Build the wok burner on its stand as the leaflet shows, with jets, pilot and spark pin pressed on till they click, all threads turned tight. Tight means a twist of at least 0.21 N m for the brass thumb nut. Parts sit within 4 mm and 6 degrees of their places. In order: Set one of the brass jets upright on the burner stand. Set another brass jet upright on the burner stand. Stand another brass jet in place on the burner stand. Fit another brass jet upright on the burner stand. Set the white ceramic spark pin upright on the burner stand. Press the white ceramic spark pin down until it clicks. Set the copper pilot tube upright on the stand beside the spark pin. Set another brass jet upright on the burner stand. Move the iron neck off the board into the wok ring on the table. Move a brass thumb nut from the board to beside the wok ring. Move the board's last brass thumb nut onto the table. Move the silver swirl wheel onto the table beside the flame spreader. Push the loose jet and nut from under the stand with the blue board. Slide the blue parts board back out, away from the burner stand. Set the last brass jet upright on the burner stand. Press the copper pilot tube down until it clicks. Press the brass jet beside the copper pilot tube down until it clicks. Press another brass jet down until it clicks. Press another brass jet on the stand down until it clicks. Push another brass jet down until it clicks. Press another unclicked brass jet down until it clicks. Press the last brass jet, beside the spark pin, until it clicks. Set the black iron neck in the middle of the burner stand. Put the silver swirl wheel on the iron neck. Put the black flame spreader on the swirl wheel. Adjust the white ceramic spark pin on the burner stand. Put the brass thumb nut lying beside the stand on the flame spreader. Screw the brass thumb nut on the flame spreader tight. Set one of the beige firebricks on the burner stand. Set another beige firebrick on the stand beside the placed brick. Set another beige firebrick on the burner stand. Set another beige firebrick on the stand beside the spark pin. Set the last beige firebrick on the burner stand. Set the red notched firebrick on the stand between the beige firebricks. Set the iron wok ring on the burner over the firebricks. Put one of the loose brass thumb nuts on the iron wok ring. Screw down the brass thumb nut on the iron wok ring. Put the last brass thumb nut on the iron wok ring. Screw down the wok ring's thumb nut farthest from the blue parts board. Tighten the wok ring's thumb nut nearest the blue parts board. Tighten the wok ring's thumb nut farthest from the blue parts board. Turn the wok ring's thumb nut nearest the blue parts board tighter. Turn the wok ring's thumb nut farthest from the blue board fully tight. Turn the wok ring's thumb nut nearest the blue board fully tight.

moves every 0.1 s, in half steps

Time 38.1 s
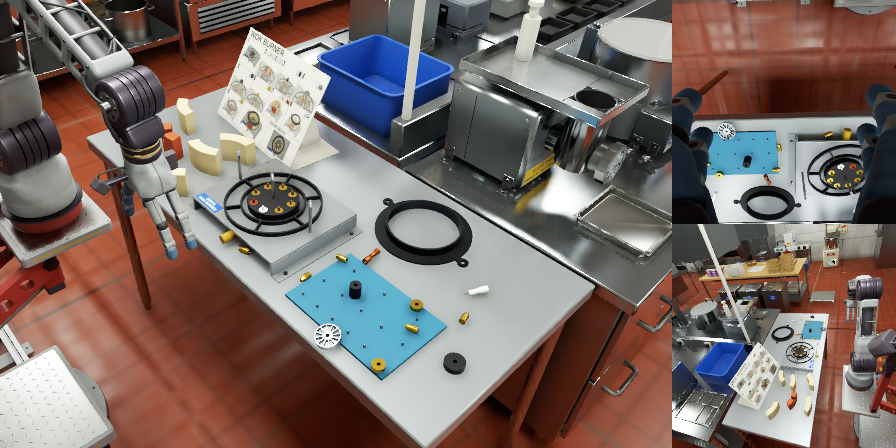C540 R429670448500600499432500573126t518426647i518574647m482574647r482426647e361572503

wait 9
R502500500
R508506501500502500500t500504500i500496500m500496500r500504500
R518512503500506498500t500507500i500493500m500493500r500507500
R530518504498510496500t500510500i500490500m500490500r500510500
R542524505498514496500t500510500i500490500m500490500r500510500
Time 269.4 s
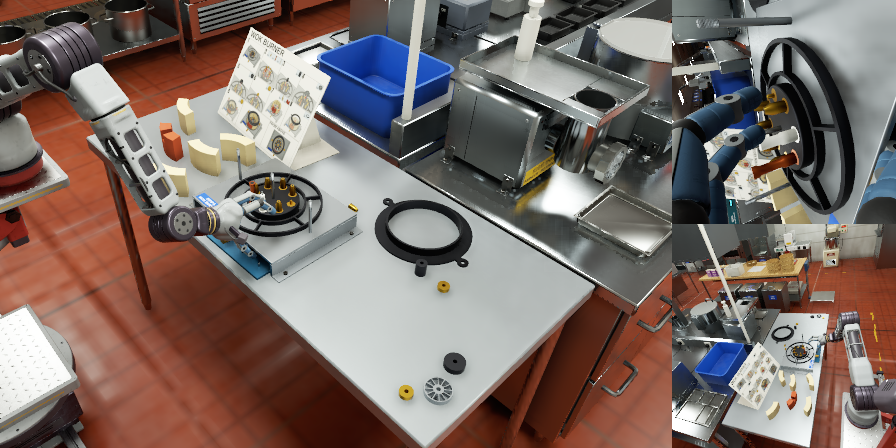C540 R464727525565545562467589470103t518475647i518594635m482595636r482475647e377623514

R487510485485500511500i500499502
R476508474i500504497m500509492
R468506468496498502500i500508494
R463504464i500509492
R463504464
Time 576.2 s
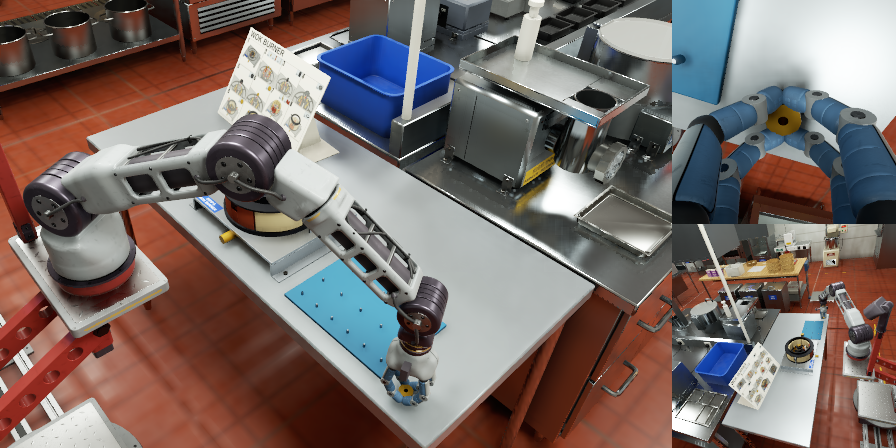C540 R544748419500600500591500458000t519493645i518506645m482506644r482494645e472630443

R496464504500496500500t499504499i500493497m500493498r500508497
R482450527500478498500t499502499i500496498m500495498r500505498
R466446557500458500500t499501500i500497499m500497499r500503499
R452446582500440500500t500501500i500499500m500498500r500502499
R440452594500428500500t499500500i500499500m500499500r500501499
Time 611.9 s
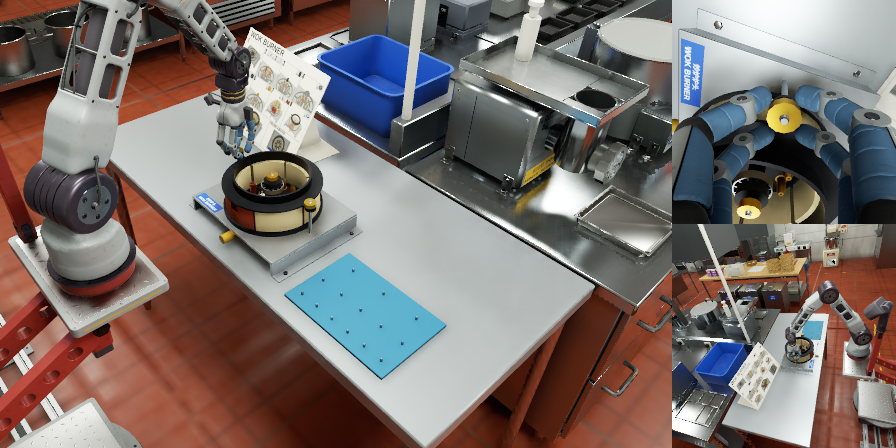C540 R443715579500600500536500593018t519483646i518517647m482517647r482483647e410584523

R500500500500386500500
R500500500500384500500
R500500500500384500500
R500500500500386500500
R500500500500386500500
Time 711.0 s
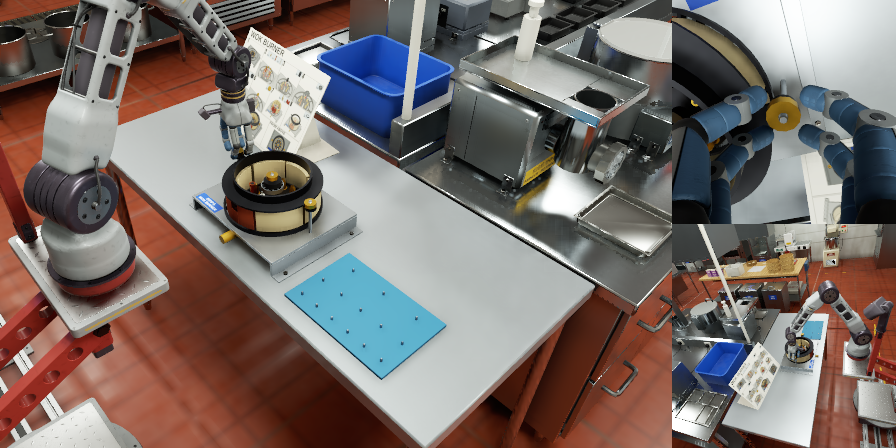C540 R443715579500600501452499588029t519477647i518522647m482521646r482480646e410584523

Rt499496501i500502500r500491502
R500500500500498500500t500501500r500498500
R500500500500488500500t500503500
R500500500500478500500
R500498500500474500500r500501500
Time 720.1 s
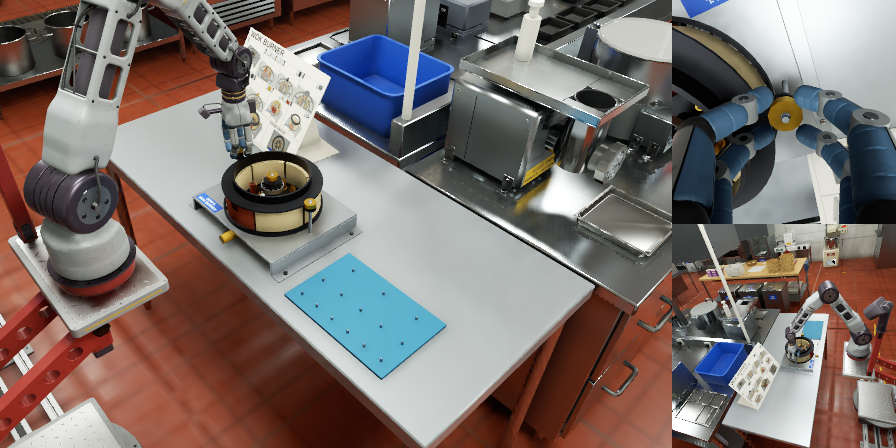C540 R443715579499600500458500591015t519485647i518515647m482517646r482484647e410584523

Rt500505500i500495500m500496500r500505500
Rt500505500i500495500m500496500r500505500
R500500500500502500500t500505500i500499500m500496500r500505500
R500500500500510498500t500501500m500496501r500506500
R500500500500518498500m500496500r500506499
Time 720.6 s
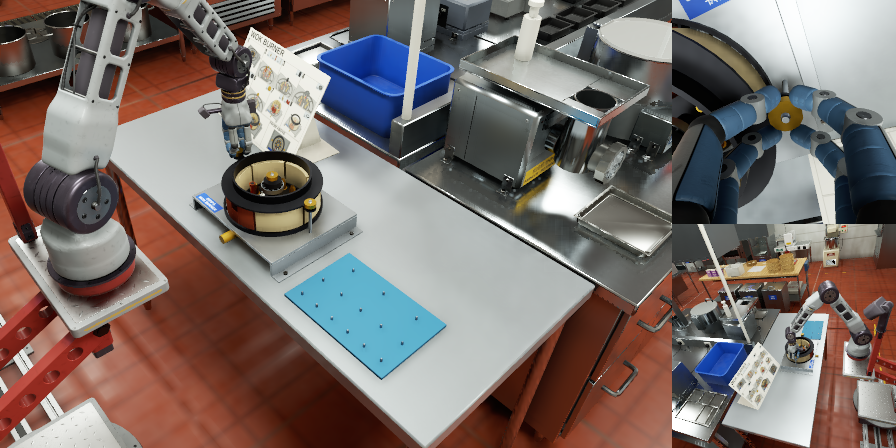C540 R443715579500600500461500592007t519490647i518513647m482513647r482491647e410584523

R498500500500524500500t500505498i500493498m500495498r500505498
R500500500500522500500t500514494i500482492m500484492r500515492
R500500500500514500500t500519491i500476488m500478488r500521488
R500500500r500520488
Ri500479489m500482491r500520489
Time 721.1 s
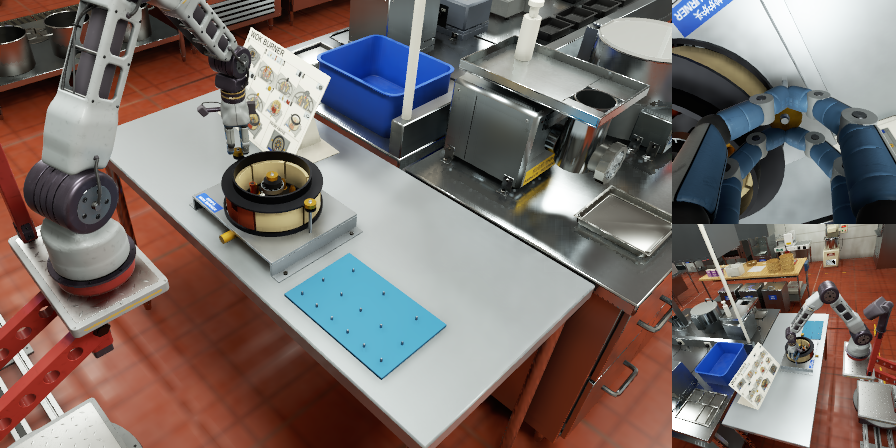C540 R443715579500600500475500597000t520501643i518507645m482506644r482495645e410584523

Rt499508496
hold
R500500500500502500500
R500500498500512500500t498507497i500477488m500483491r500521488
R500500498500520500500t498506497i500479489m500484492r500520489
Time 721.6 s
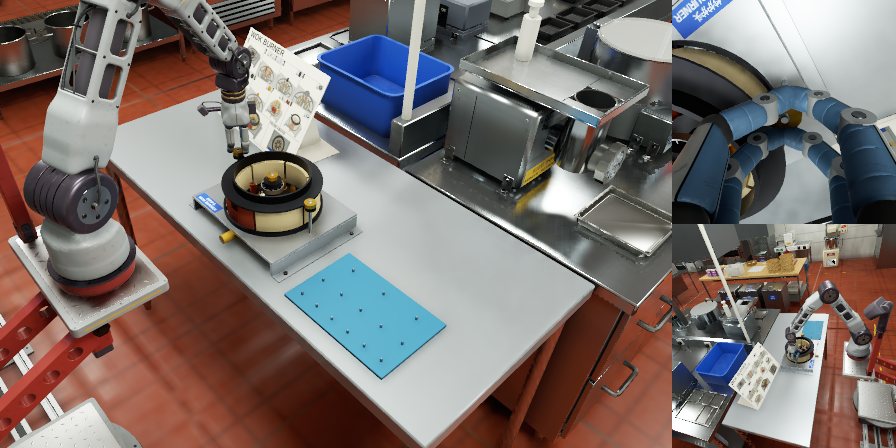C540 R443715579500600500476500597000t520503642i518507646m482504644r482496645e410584523

R500500498500516500500t498507497i500476487m500483491r500521488
Rt498510495i500473484m500479488r500523486
Rt498512493i500470481m500476485r500525484
Rt498513493i500468480m500475484r500526483
Rt499512493i500468480m500475485r500524484
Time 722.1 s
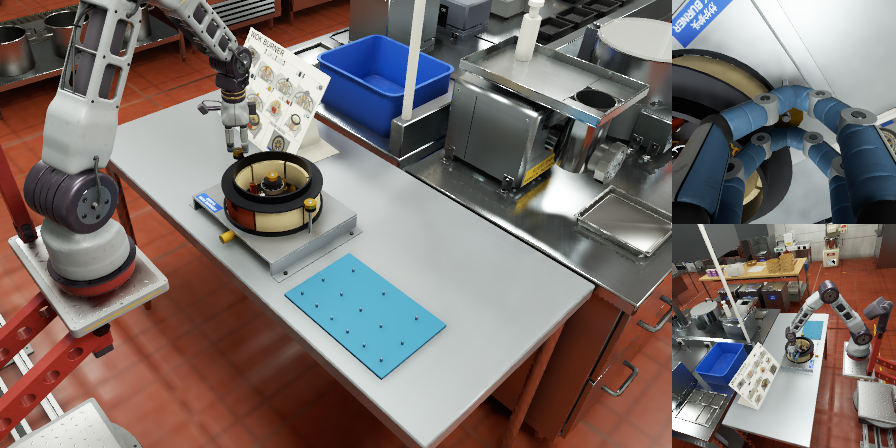C540 R443715579500600500485500599000t520503642i518510647m482505644r482499644e410584523

Rt499502498i500478487m500485491r500513491
R498502500t499486503i500498495m500503499r500493499
Rt499477505i500511499m500515502r500481502
Rt499478506i500512500m500518503r500478503
Rt499485503i500513501m500519503r500478504
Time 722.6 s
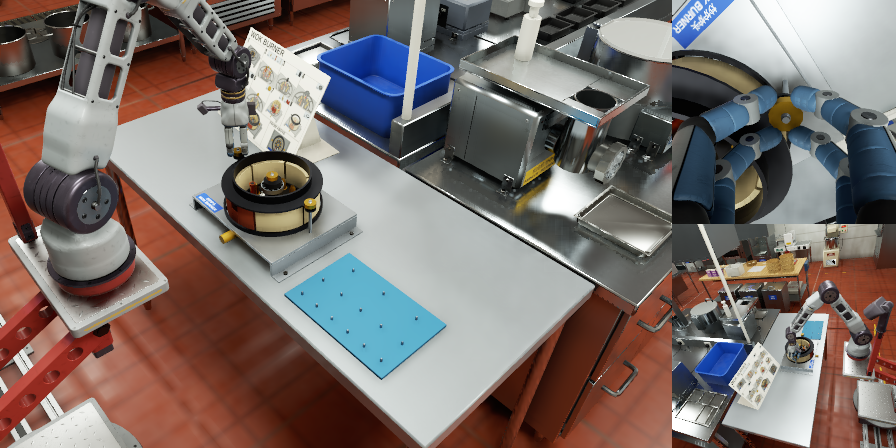C540 R443715579500600500485500599017t519484646i518516646m482515645r482486645e410584523

Rt499495501i500507501m500510502r500490502
Ri500502500m500502500r500498500
Rm500498500r500502500
hold
hold
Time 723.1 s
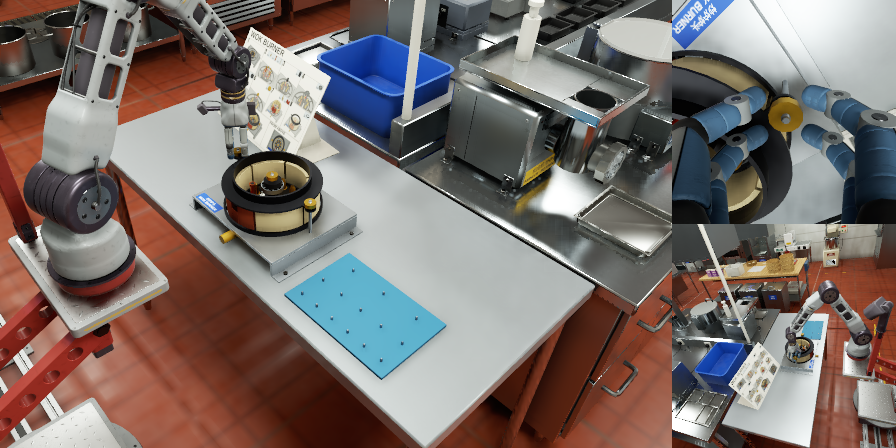C540 R443715579500600500485500599028t519478647i518522647m482522647r482478646e410584523

R500500502m500499500
R500500504
hold
hold
Rt500501500
R500500500500504500500t500504500i500496500m500496500r500503500
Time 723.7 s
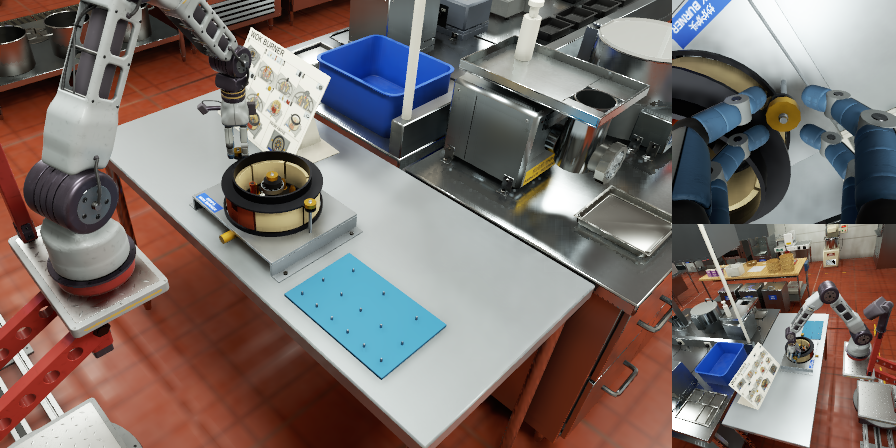C540 R443715579500600500485500599028t519479647i518522647m482522646r482478646e410584523

R500500500500506500500t500505500i500495500m500495500r500505500
Rt500505500i500495500
Rt500505500i500495500m500495500r500505500
Rt500505500i500495500m500495500r500505500
Rt500505500i500495500m500495500r500505500
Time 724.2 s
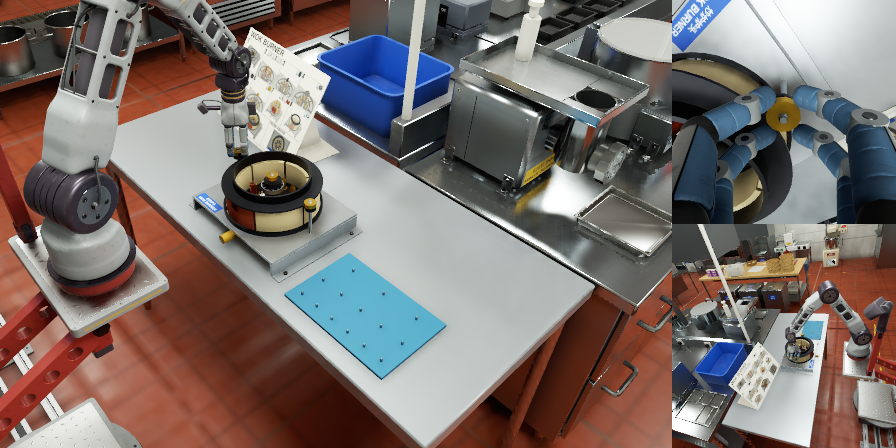C540 R443715579500600500487500599012t519487647i518515647m482514647r482485647e410584523

Rt500505500i500495500m500495500r500505500
Rt500505500i500495500m500495500r500505500
Rt500506500i500495500m500495500r500505500
R500500500500502500500t500506500i500494500m500495500r500505500
R500500500500512500500i500494500m500494500r500506500
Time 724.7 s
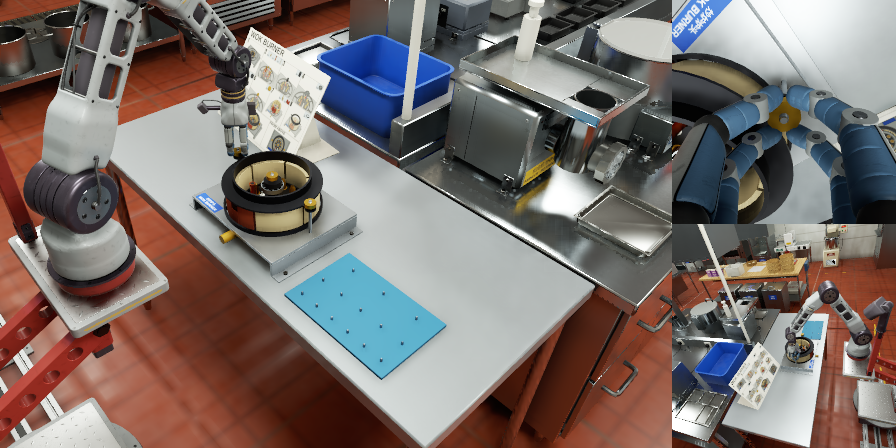C540 R443715579500600500489500599001t519492648i518510648m482509647r482490647e410584523

R500500500500522500500t500506497i500493497m500493497r500507497
R500500500500528500500t500515492i500480490m500481490r500520490
R500500500500528500500t499523487i500471482m500470482r500529482
R500500500500528500500t499525486i500469480m500467479r500531481
R500498500500528500500i500470480r500529481
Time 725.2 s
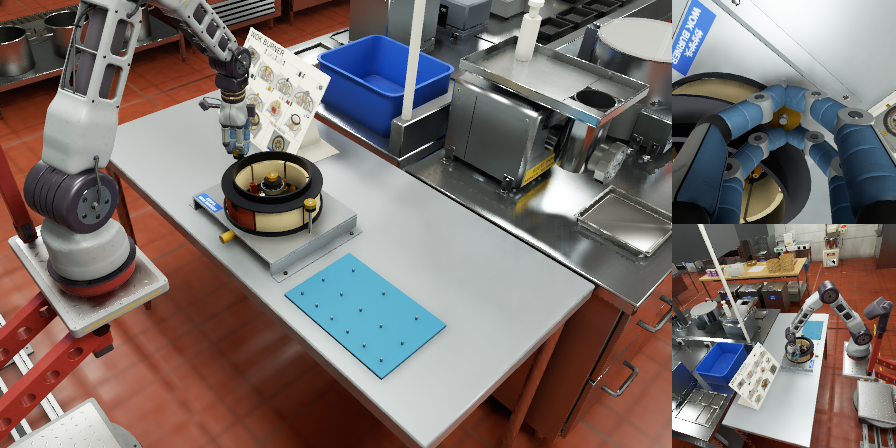C540 R443715579500600500511500599000t520496646i518506646m482507647r482496645e410584523

R500498498500518500500i500470481m500468480r500527482
hold
hold
R500498500500518500500
R500498500500530500500
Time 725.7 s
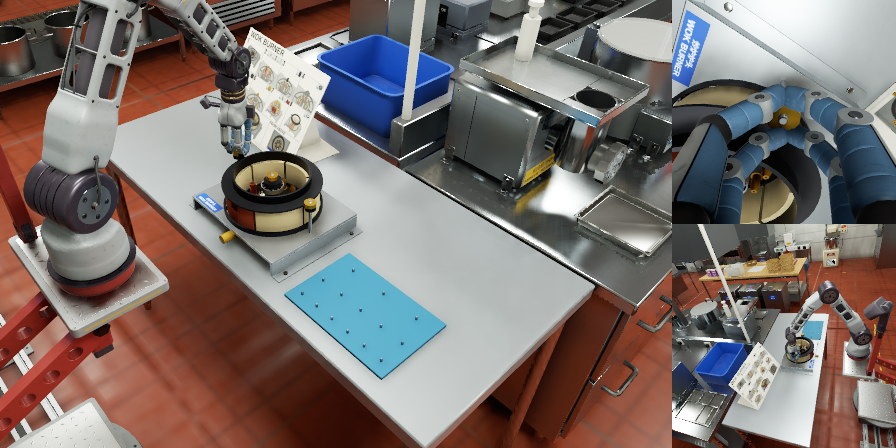C540 R443715579500600500526500597000t520496646i518505646m482508647r482497645e410584523

R500498498500524500500
hold
hold
R500498498500514500500
R500498498500526500500
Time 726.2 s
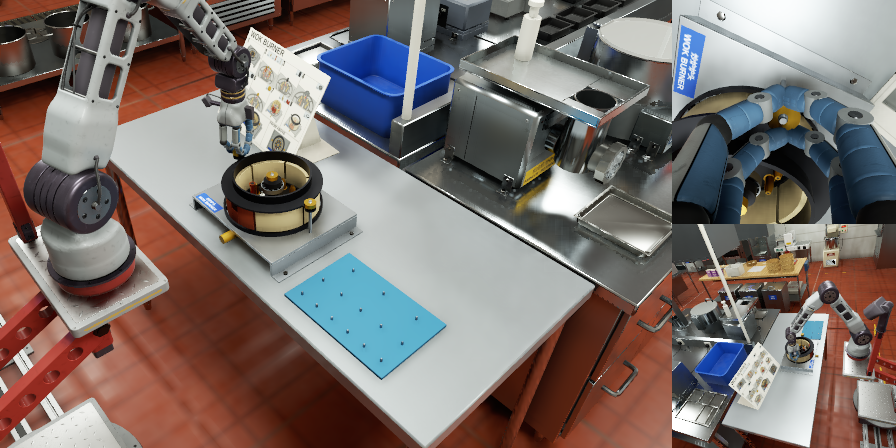C540 R443715579500600500538500593000t520496646i518505646m482508647r482498645e410584523

R500498498500520500500
hold
hold
R500498498500514502500
R500498498500524502500
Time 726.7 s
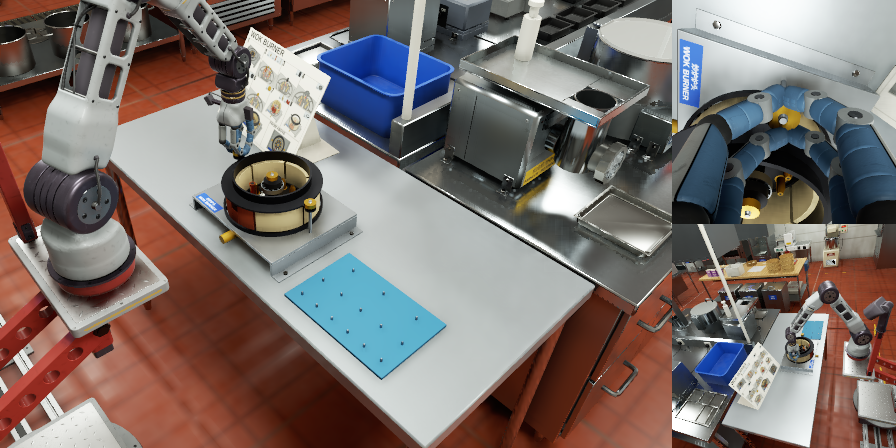C540 R443715579500600500546500589000t520496646i518505646m482508647r482498645e410584523

R500498498500518500500
hold
hold
hold
R500498498500514500500
R500498498500524500500
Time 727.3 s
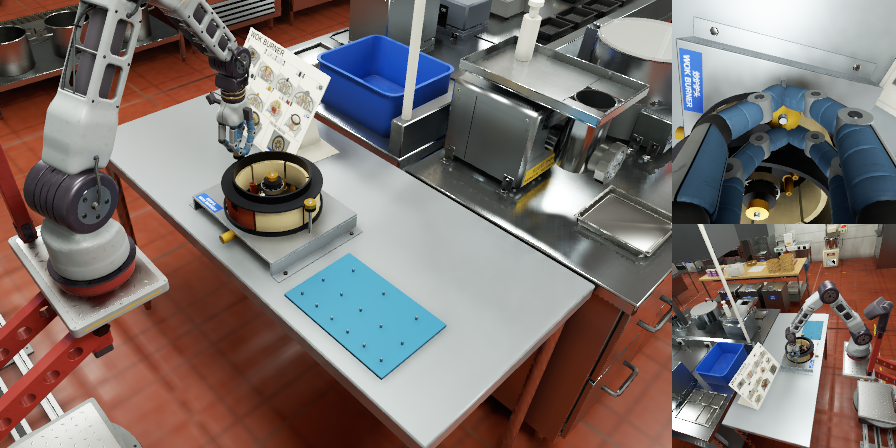C540 R443715579500600500555500584000t520496647i518505646m482508647r482498644e410584523

R500498498500518500500
hold
hold
R500498498500514500500
R500498498500524500500
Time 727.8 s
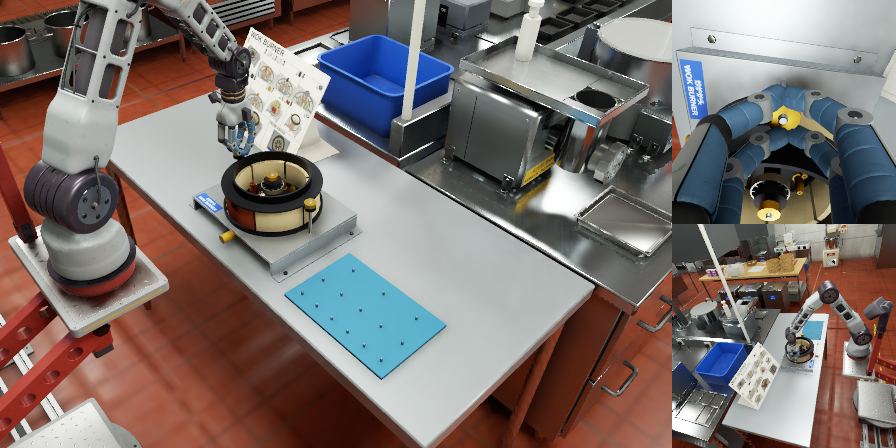C540 R443715579500600500563500578000t520496647i518505646m482508647r482498644e410584523

R500498498500518500500
R500498498500508500500
hold
hold
hold
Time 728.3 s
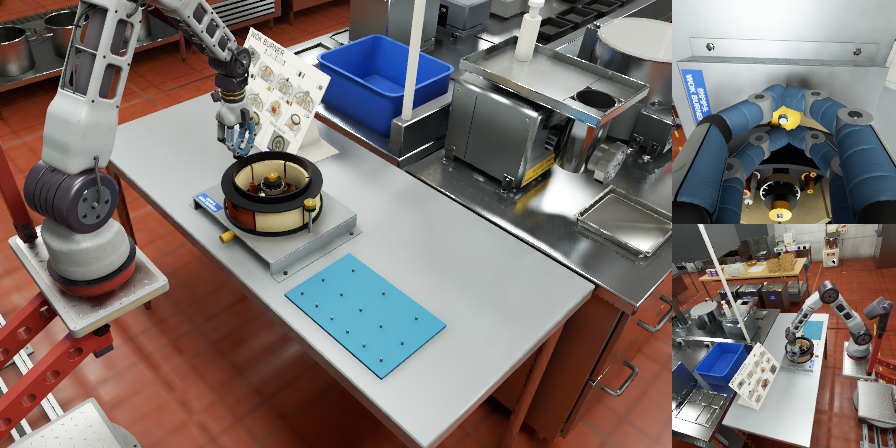C540 R443715579500600500569500573000t520496646i518505646m482508647r482498645e410584523

hold
R500498498500514500500
R500498498500522500500
R500498498500518502500
hold
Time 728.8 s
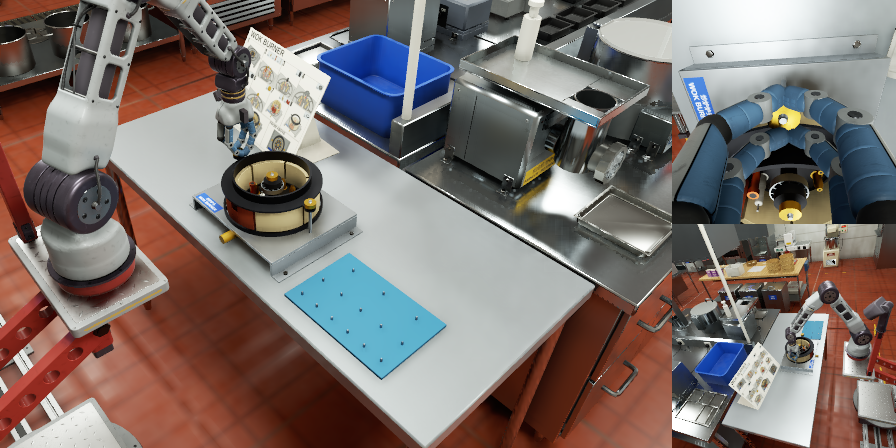C540 R443715579500600500576500565000t520496647i518505646m482508647r482498644e410584523

hold
R500498498500512500500
R500498498500522500500
R498498498500518500500
hold
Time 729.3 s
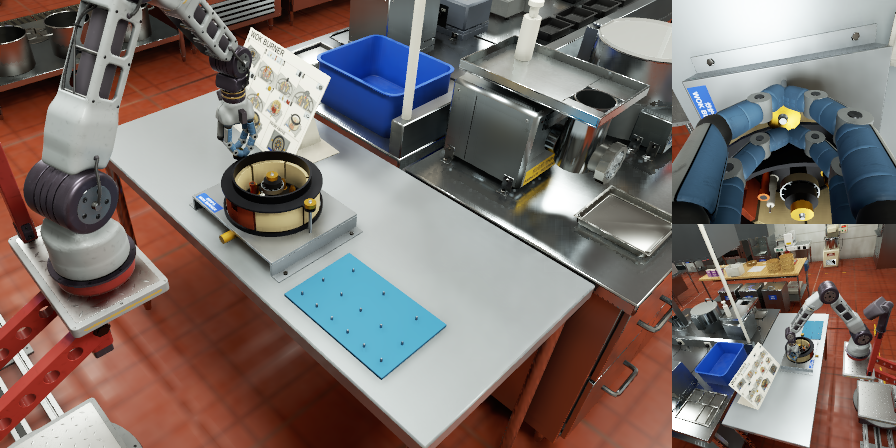C540 R443715579500600500582500557000t520496647i518505646m482508647r482498644e410585523

hold
hold
hold
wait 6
R500498500500514500500
R500498500500524500500
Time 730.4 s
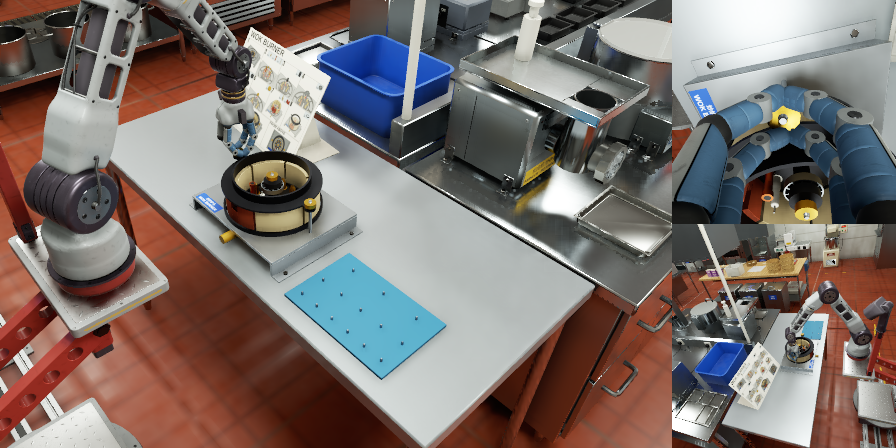C540 R443715579500600500585500553000t520496647i518505646m482508647r482498644e410585523

R498498500500520500500
hold
hold
hold
hold
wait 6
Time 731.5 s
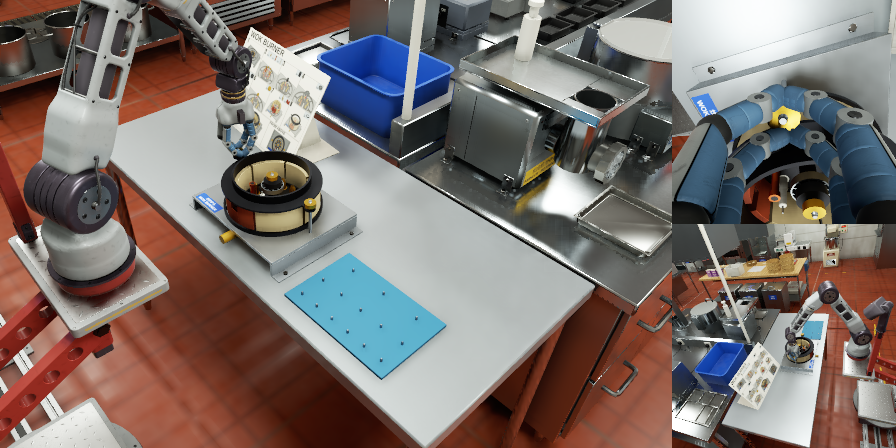C540 R443715579500600500587500549000t520496647i518505646m482508647r482498644e410585523

R498498500500516500500
R498498500500526500500
R498498500500520500500
hold
hold
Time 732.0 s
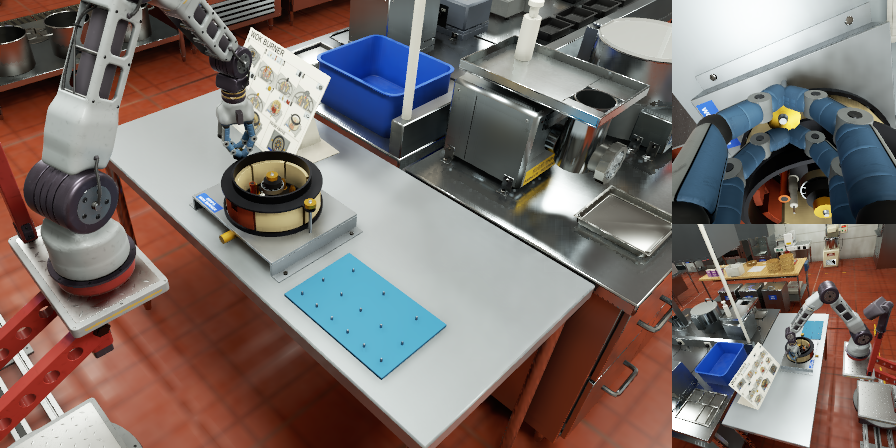C540 R443715579499600500592500540000t520496647i518505646m482508647r482499644e410584523

R498498500500518498500
R498498500500526500500
R498498500500520500500r500524484
hold
hold
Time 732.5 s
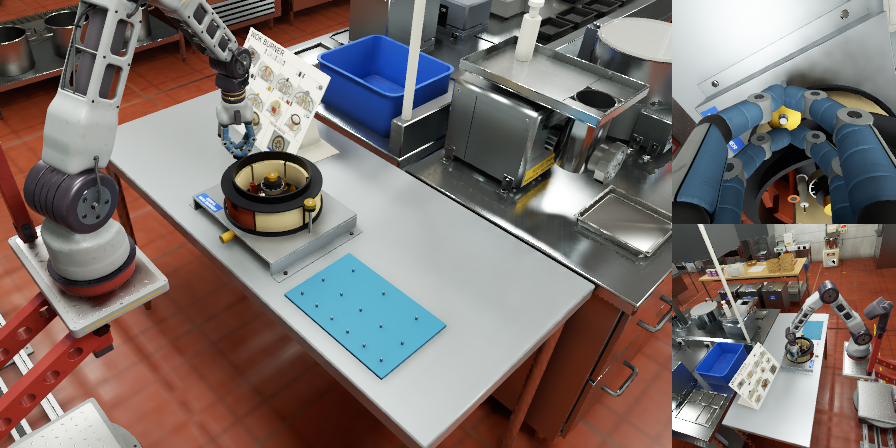C540 R443715579500600501595500531000t520496647i518505646m482509647r482499644e410584523

R500498500498516500500
R500498500498522500500
R498498500500518500500
R498498500500514498500
hold
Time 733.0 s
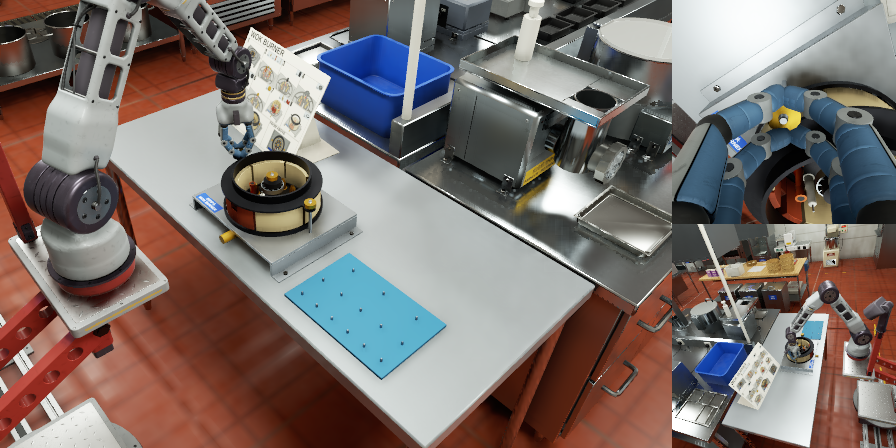C540 R443715579500600501597500524000t520496647i518505646m482509647r482499644e410584523

hold
R500498500498514500500
R500498500498520500500
R500498500500518500500
hold
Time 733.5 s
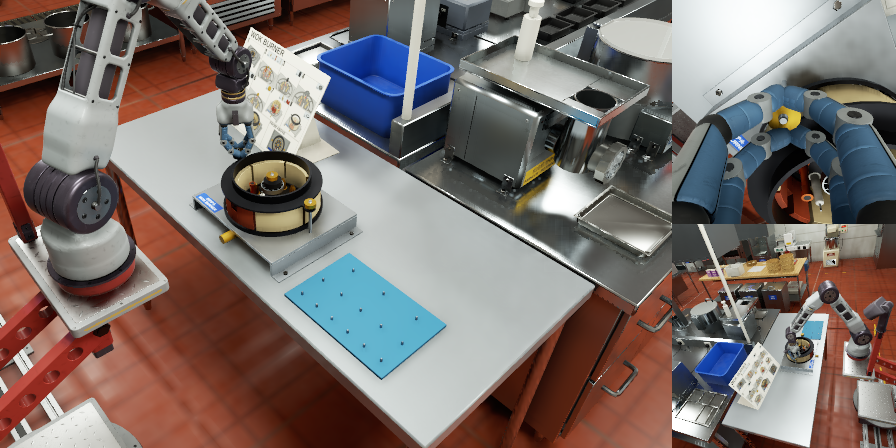C540 R443715579499600501598500518000t520496647i518505646m482509647r482499644e410584523

hold
hold
hold
R498496500
hold
hold
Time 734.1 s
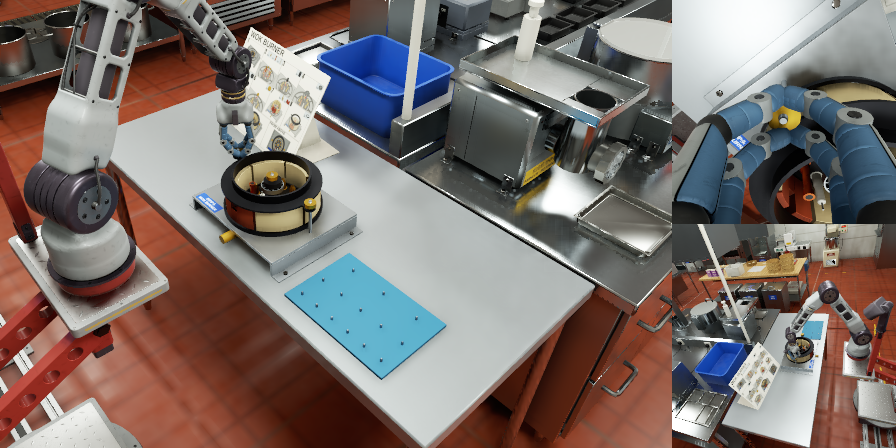C540 R443715579500600501599500517000t520496647i518505646m482508647r482499644e410584523

R498496500498518500500
R498496500498526500500
R498496500500522500500
hold
hold
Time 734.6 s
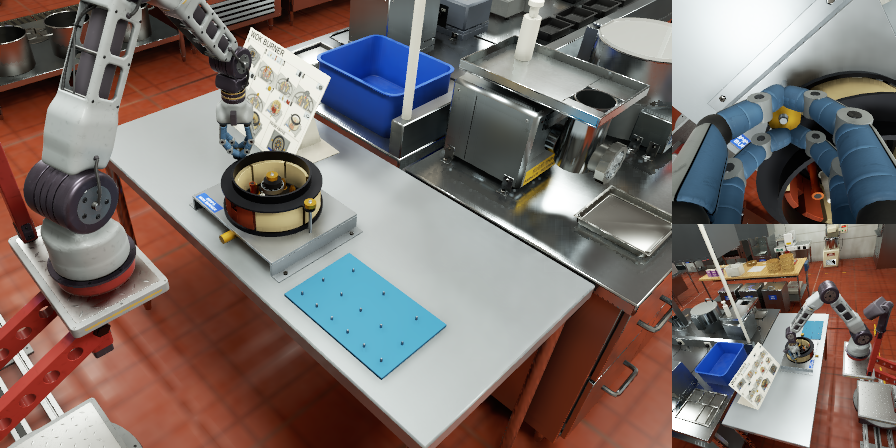C540 R443715579500600501600500508000t520496647i518505646m482509647r482499644e410584523

R500496500498522500500
R498496500498530500500r500524484
R498496500498526498500
Rm500466479
R500496500498514500500
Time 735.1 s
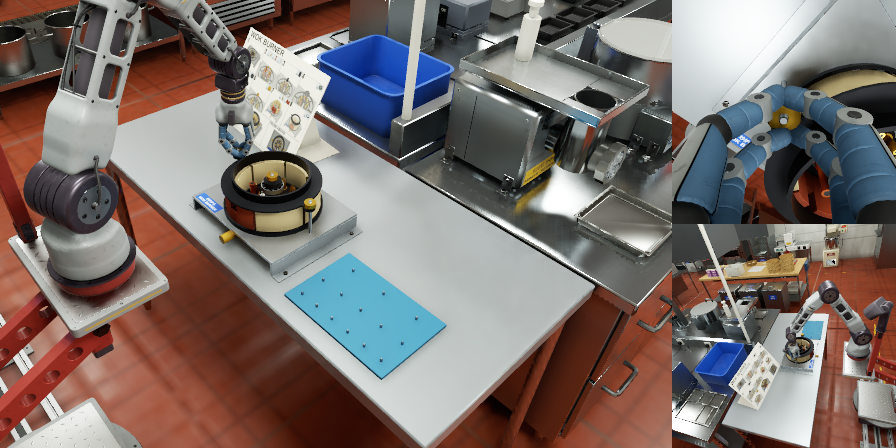C540 R443715579500600501600500498000t520496647i518505646m482509647r482500644e410584523

hold
hold
R498496500498520500500
R498496500498530500500
hold
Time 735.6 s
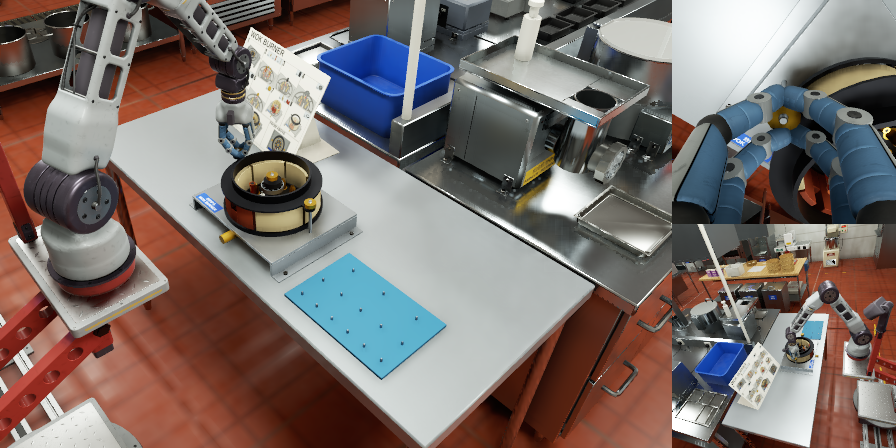C540 R443715579500600501600500490000t520496647i518505646m482509647r482500644e410584523

R500496500498518500500
hold
hold
R498496500498522500500
R498496500498530500500
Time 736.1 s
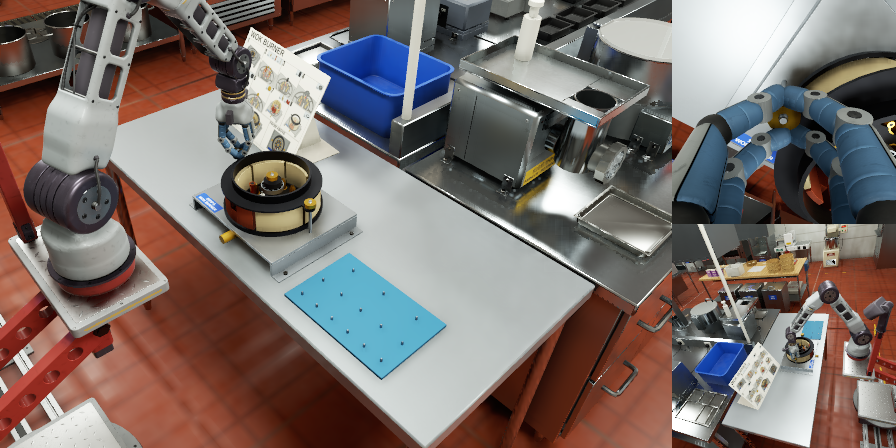C540 R443715579500600501599501484000t520496647i518505646m482509647r482500644e410584523

R498496500498526500500
hold
hold
R500496500498522500500
R500496500498528500500
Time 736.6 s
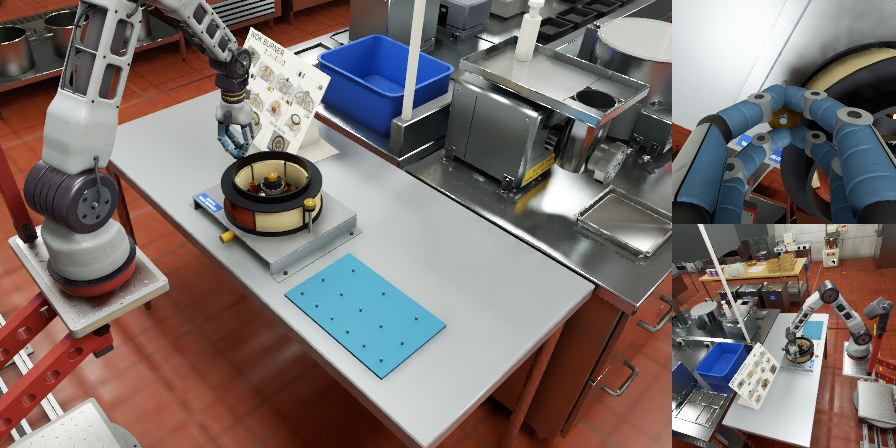C540 R443715579500600501597501475000t520496647i518505646m482509647r482500644e410584523

R500496500498524500500
hold
hold
R498496502496524500500
R500496500496532500500
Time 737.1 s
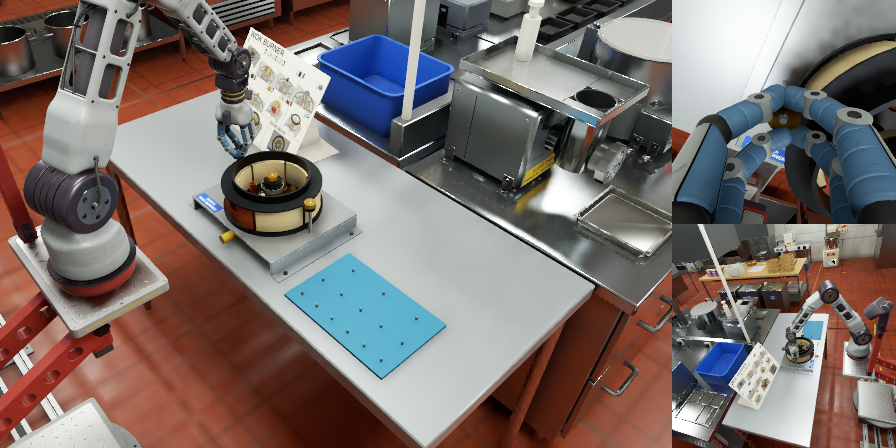C540 R443715579500600501595500469000t520496647i518505646m482509647r482500644e410584523

R500496500498530500500
hold
hold
Rt499522487i500471481m500466479
Rt499513491i500481488m500476486r500512492
Rt499496498i500501497m500497496r500492501
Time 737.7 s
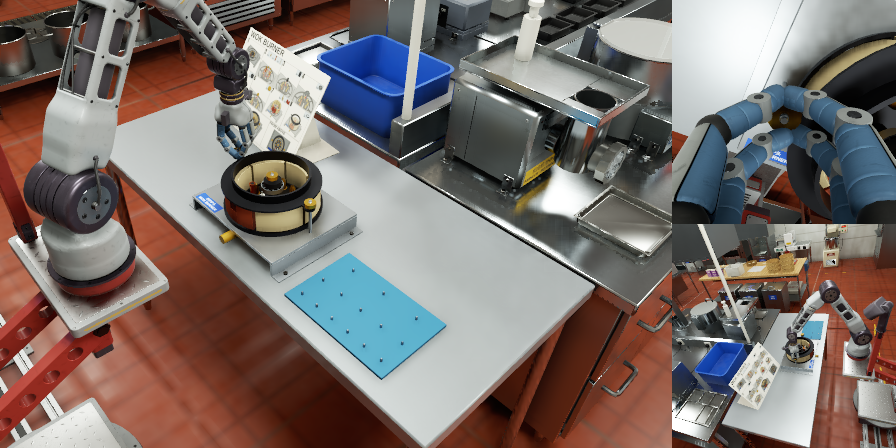C540 R443715579501600503594500467000t520495646i518505646m482510647r482501643e410584522

Rt499483500i500516500m500511499r500478503
Rt499483501i500520501m500513500r500475504
Rt499486501i500523501r500470505
Rt500495500i500526502r500465506
Rt500499500i500529503m500509501r500460507
Ri500532503m500510501r500455507
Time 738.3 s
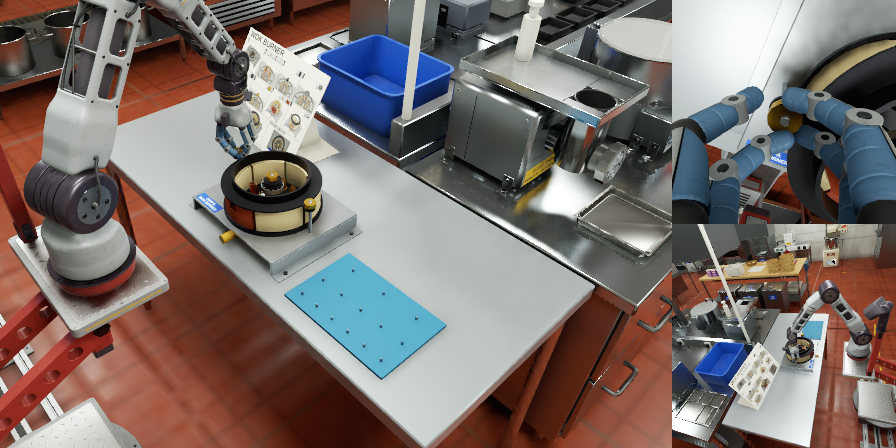C540 R442716579501600503595500467014t519477647i518506642m482516645r482501639e410584523

Ri500535504m500512502r500450508
Ri500539503m500513502r500445507
Ri500542504m500515503r500441507
Ri500545503m500516503r500440507
Ri500548503m500518503r500439507
Ri500549503m500519503r500437507
Ri500550503m500520503r500436507
Rm500521503r500434507
Ri500551503m500522503
Ri500552503m500524503
Ri500553503m500525503
Rm500526502
Ri500554503m500527502
Ri500555503m500528502r500433507
R502488500492528503500i500556503m500529502
hold
Ri500557503m500530502
R504490500m500531502
Ri500558503m500532501
hold
Rm500533501
Rm500534501
hold
Rm500535501
Rm500536500
Rm500537500
hold
Rm500538500
hold
Rm500539500
hold
Rm500540499
hold
hold
Rm500540499
hold
Rm500541499
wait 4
R504490500492526503500
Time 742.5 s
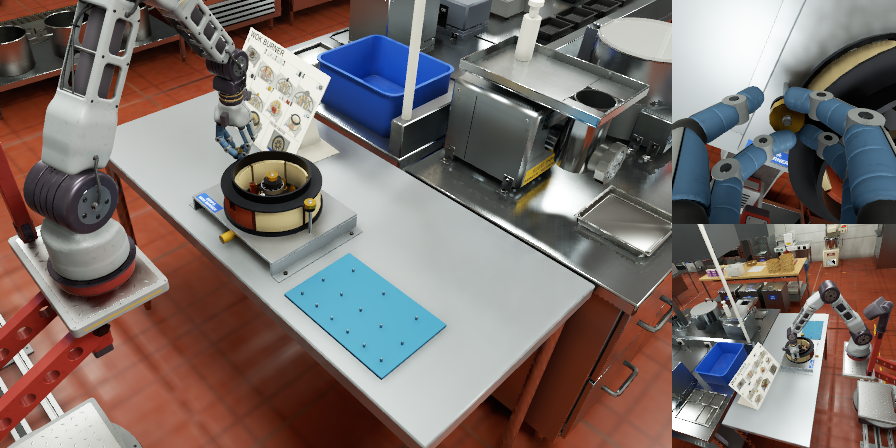C540 R442716579501600503595500468015t519477647i518508643m482520646r482503640e409584523

R504490500492514503500m500542499
R506490500492502503500
R506490500494492502500
R506502498496486504500i500511499m500533499r500468501
R504508494496490502500i500473499m500525499r500521499
